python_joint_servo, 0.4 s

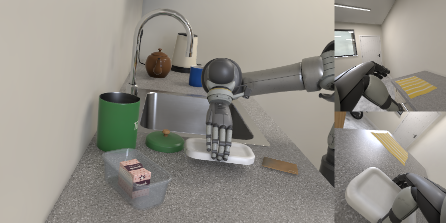R joints -28 55 69 112 81 -74 -11, 413 -560 958, 0 0 -100, 100 -1 0, 81, tips 13 -11 102, 18 95 100, 3 95 102, -10 95 100, -24 89 84. L joints 112 28 -55 143 -132 89 -70, 476 -63 1220, 25 -70 -67, -92 4 -39, 81, tips 13 10 103, 18 -89 104, 3 -90 105, -11 -90 102, -24 -88 86. Torso joints 180. Camera 1208 -729 1290, -95 3 -30, 0 99 12
right.servo_j([-0.492, 0.954, 1.212, 1.956, 1.414, -1.287, -0.199])
right.gripper.move(0.081)
right.move_thumb(0.013, -0.011, 0.102)
right.move_index(0.018, 0.095, 0.100)
right.move_middle(0.003, 0.095, 0.102)
right.move_ring(-0.010, 0.095, 0.100)
right.move_little(-0.024, 0.089, 0.084)
left.servo_j([1.953, 0.495, -0.955, 2.494, -2.301, 1.551, -1.230])
left.gripper.move(0.081)
left.move_thumb(0.013, 0.010, 0.103)
left.move_index(0.018, -0.089, 0.104)
left.move_middle(0.003, -0.090, 0.105)
left.move_ring(-0.011, -0.090, 0.102)
left.move_little(-0.024, -0.088, 0.086)
torso.move(0.180)

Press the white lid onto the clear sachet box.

right.servo_j([-0.474, 1.024, 1.289, 1.911, 1.455, -1.371, -0.184])
right.gripper.move(0.078)
right.move_thumb(0.011, 0.006, 0.104)
right.move_index(0.018, 0.083, 0.104)
right.move_middle(0.003, 0.090, 0.103)
right.move_ring(-0.009, 0.091, 0.101)
right.move_little(-0.024, 0.090, 0.084)
